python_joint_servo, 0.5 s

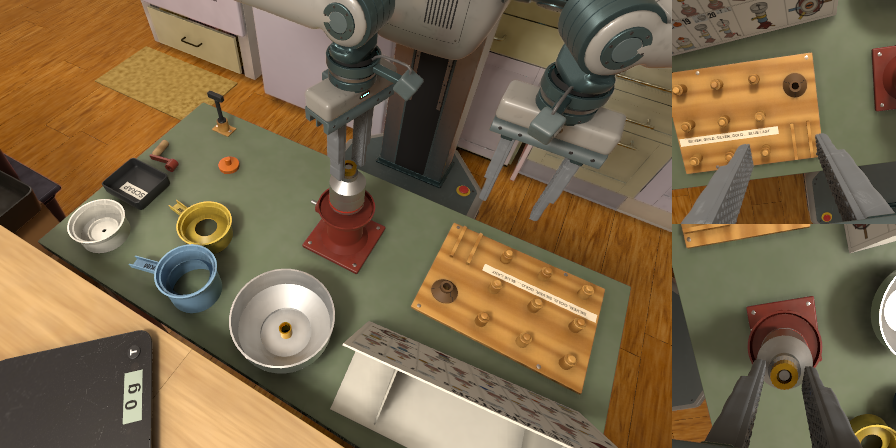R joints 102 9 -90 97 -78 91 -165, 540 59 209, -1 0 -100, 95 -30 -1, 37. L joints 121 56 -108 117 108 -90 59, 511 311 246, 0 0 -100, 1 -100 0, 63. Torso joints 531. Base. Camera 970 275 716, -51 -28 -82, -50 87 2
right.servo_j([1.778, 0.165, -1.570, 1.686, -1.362, 1.580, -2.883])
right.gripper.move(0.037)
left.servo_j([2.111, 0.979, -1.887, 2.043, 1.888, -1.566, 1.022])
left.gripper.move(0.063)
torso.move(0.531)
base.move(0.000, 0.000, 0.000)

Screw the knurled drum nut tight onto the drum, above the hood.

right.servo_j([1.779, 0.162, -1.571, 1.684, -1.361, 1.582, -2.883])
right.gripper.move(0.019)
